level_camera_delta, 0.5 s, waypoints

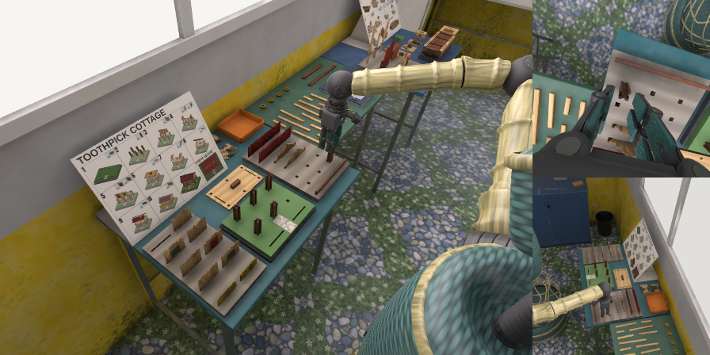R 245 790 928, 0 100 0, -61 0 -80, 32. Camera 890, 2 72 69, 100 -3 0

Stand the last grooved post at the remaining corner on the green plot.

R500522500500501500500
